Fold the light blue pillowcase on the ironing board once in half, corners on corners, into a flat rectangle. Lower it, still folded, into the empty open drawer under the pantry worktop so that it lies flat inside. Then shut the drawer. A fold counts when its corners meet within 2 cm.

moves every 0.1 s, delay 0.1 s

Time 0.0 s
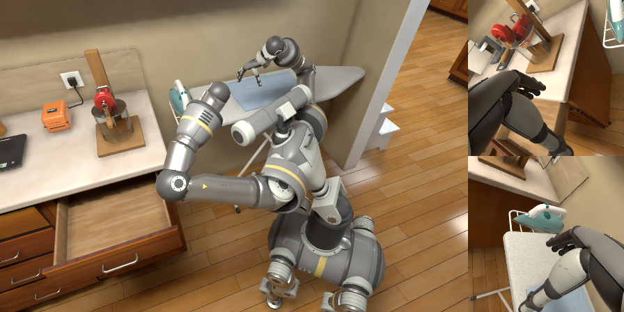C544 R517661532500600500408500540081t513490603i518589604m503590605r489590602l476588586e587666563 L467660450500600500592500460081t513510603i518411604m503410605r489410602l476412586e459645372

hold
Lm500501500
Li498500500m500516499r500509501l500502501
R500500500 Li497500500m500537488r500536496l502520506
Li496500500m501548468r502554473l505545497
Li497500500m502537463r502546457l506552474
Li498500500m502517472r502522461l504535460
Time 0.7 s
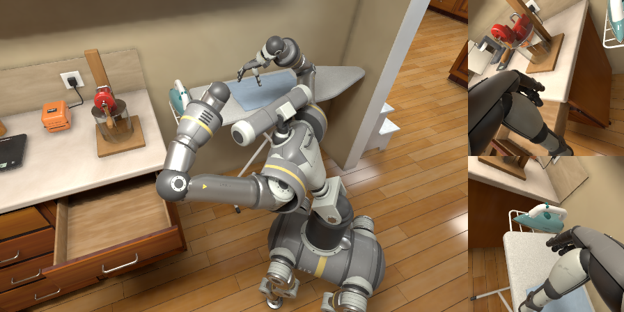C544 R517661532500600500408500540081t513490603i518589604m503590605r489590602l476588586e587666563 L467660450500600500592500460065t513510603i514411604m504454586r490456589l479444590e459645372

Lr501504479
Lm500502494l500500487
Lm500500496r500500496l500499495
R498503507499505501500t500503501i500497501m500496500r500496500l500497501 L496505502499503500500t500497501i500504501
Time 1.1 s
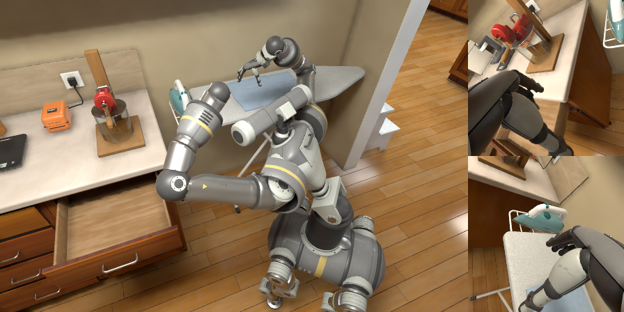C544 R517661532500600500408500540081t513490603i518589604m503590605r489590602l476588586e587666563 L467660450500600500592500460061t513511603i513411604m505463566r492467559l482468553e459645372

R496507518499513502500t500507501i500493501m500493500r500493500l500495503 L491512505498507500500t500493501i500507501
R493512527498519502500t500510501i500490501m500490500r500490500l500493504 L486518509497511501500t500490501i500510501
R491514533497524503500t500511500i500489500m500489500r500489500l500494503 L484522511497514501500t500489500i500510500
R491515536498526503500t500511500i500490500m500489500r500489500l501493503 L484524513497515501500t500489500i500510500
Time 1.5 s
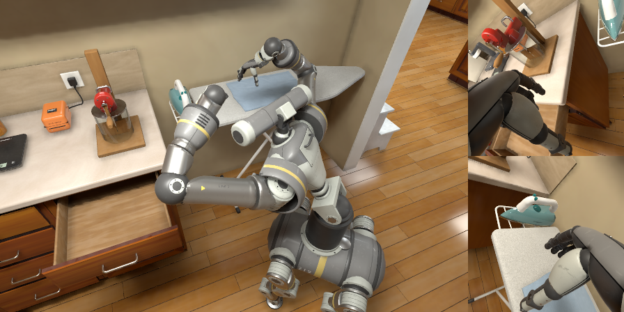C544 R515664539498600498417499555074t513496605i518582606m503583605r490583602l476584588e588668563 L463665452499600497587499451051t513504605i513418605m505463563r492467556l482467550e457649372

R491515536498527503500t500511500i500489500m500489500r500489500l501493502 L485524514498516502500t500489500i500510500
R491516536498527504500t500511500i500489500m500489500r500489500l500491502 L488523516498516502500t500489500
R491516537499526504500t500507500i500497500m500499500r500495500l500492501 L490523517498516502500t500495500i500506500
R491516537499526503500t501523496i500490499m500495499r500495500l500493500 L492523518498517503500t500497500i500505500e495515504
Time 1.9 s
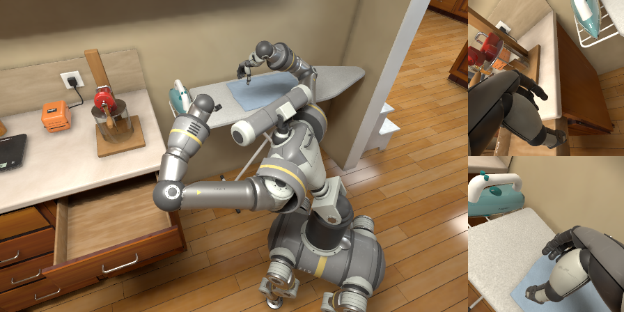C544 R511671555491600496446498584048t513509605i518569606m503570605r490570602l477574592e589671563 L456675459496600494573499432032t513491604i513430605m505463563r492467556l482467550e454658373

R490517537498527503500t500501500i500498500m500498500r500499500l500499500 L493523519498518503500t500497500e496513505
R490518538499527503500t500501500i500498500m500498500r500498500l500497500 L496522520499519504500
R490518539499526503500t500492501m500497500 L501522522499520504500t500496500i500505500m500500499r500499499
R489519538499526503500m500498500r500499500 L506521524499521505500t501483497i501518496m500500497r500500498l500500498
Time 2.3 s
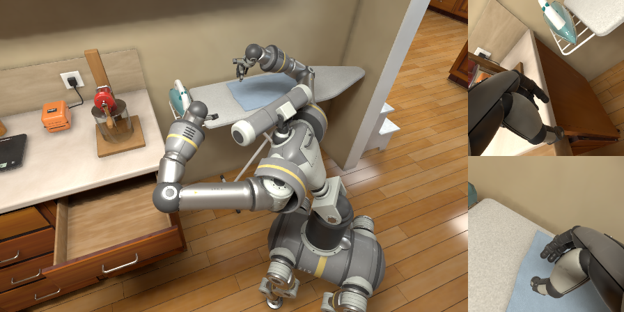C544 R507678572486599499485499599035t513518604i518564605m503566605r490566602l477569592e586672564 L453685467489599493551499414025t513487604i513435605m505463563r492467556l482467550e452664376

R489520538499527503500t500498500 L511519527499522506500t500498500i500502500m500501500r500500499l501500500
R489519536500526503500 L517517532500524507500t499503500i499495500m500500501
R490518535501525502500 L522516538501525507500t499508501i499490502r500500501l500500501e496509528
R490517532501524502500 L526516542503525507500e497508533
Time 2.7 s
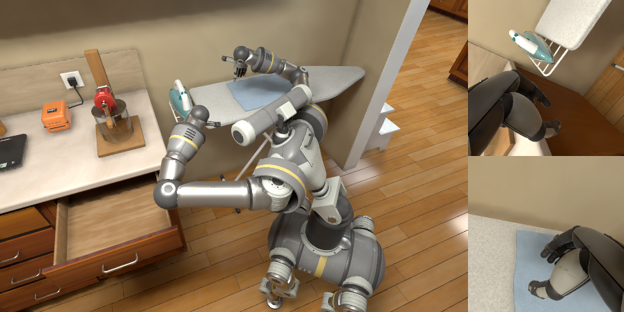C544 R502687589481598504525501597037t513515604i518564605m503564605r490565602l477566592e578673565 L458694480478597497519501402016t513481604i513441605m505464562r492467555l482467550e450670385

R491516529502522502500e478500500 L528514545504525507500e499510536
R492514526503520501500e478499499 L530512547504526507500e501511540
R493512524503519501500e477500499 L533511548505526507500e504510542
R493513522502517500500 L534510549505524506500e506510542
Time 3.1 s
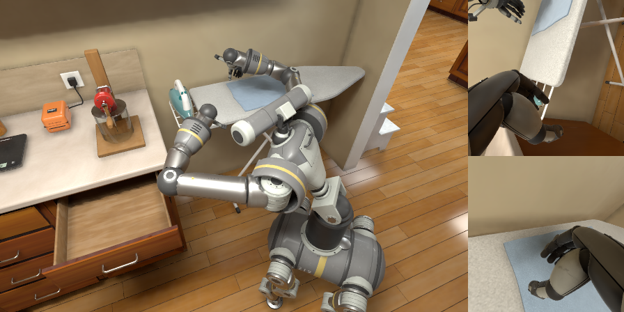C544 R498694603482598512556500583037t513515604i518564605m503564605r490565602l477566592e568674566 L470700500469594512479505402023t512485604i513436605m505463563r492467556l482467550e449674401

R493512520503516500500 L534509549506524505500e509510543
R494511518503515500500 L535507548506523505500
R494510516503514499500 L535506547506522506500
R494509515503513499500 L536506547506522506500
